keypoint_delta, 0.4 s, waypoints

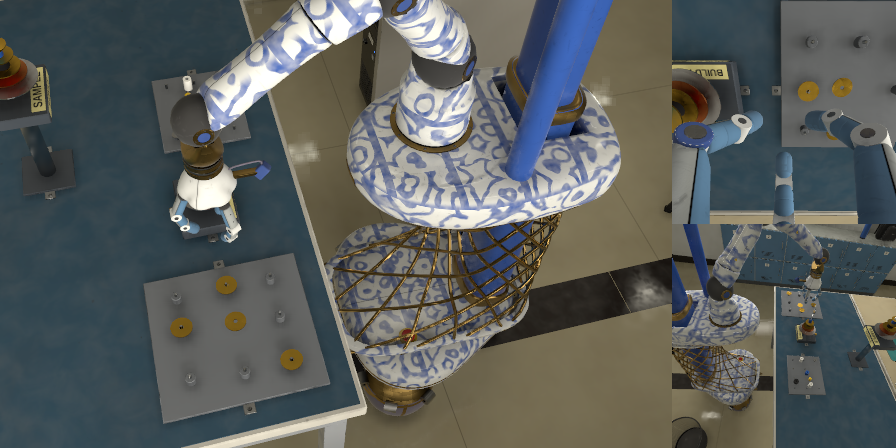R -173 1071 753, -1 100 0, -26 0 -97, 47, tips 0 -32 146, 27 16 147, -27 15 146. Base. Camera 2028, 3 82 58, 100 -3 0

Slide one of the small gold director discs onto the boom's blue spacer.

R512596460498501495500500503t500501500i500500500m500500500 B500500500
